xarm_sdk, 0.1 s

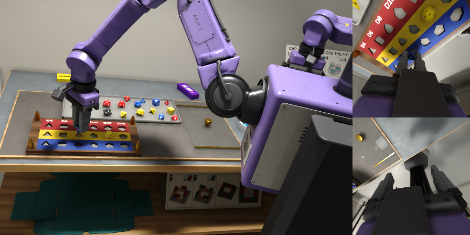R 357 19 1114, 0 0 -100, 0 -100 0, 94. L 167 621 935, 1 0 -100, -57 -82 -1, 20. Base. Camera -661 319 1519, 86 3 -50, 15 -97 19
right.set_servo_cartesian([357.2, 19.0, 1113.8, -179.9, 0.1, 0.0])
right.set_gripper_position(850)
left.set_servo_cartesian([167.0, 621.3, 934.8, -179.6, -0.3, -34.5])
left.set_gripper_position(180)
base.move(0.0, 0.0, 0.0)

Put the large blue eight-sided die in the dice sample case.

right.set_servo_cartesian([357.5, 19.1, 1113.5, -180.0, 0.1, 0.0])
left.set_servo_cartesian([151.8, 620.4, 915.3, -179.6, -0.3, -39.1])
left.set_gripper_position(136)
